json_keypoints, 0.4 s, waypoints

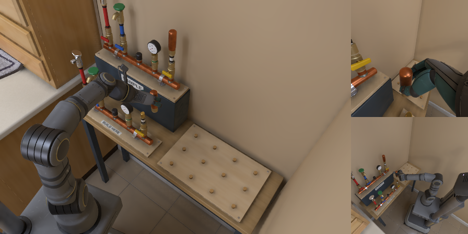R 490 -86 276, 63 -7 -77, -10 -99 1, 23, tips 12 20 105, 19 55 106, 3 56 105. Base. Camera -172 -410 1105, 58 21 -78, 38 -92 4
{"arm": {"points": [414.3, -77.6, 369.0, 492.0, -64.2, 275.9, 487.7, -107.1, 276.2], "thumb": [12.2, 20.1, 104.5], "index": [18.6, 55.1, 105.5], "middle": [3.2, 56.5, 104.6]}, "base": [0.0, 0.0, 0.000]}

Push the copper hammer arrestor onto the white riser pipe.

{"arm": {"points": [389.7, -39.8, 368.0, 466.0, -32.2, 274.6, 463.5, -60.5, 274.6], "thumb": [14.1, 34.2, 100.8], "index": [17.6, 44.8, 102.4], "middle": [3.3, 54.4, 104.0]}}
